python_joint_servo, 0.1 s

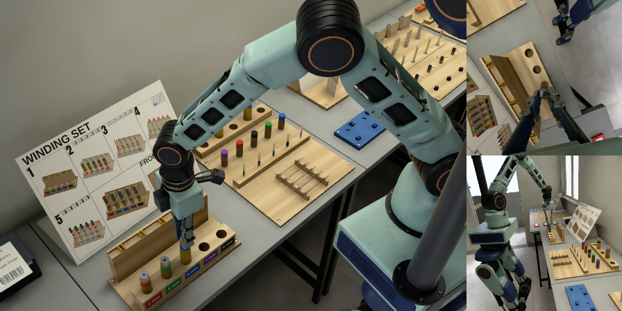R joints -63 38 -11 104 10 38 136, 319 394 142, 1 -1 -100, -100 0 -1, 19. Torso joints 427. Base. Camera -303 677 1049, 60 -39 -70, -54 -84 1
arm.servo_j([-1.098, 0.670, -0.197, 1.820, 0.181, 0.672, 2.367])
arm.gripper.move(0.019)
torso.move(0.427)
base.move(0.000, 0.000, 0.000)

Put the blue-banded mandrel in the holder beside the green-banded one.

arm.servo_j([-1.092, 0.708, -0.189, 1.822, 0.191, 0.630, 2.360])
arm.gripper.move(0.000)
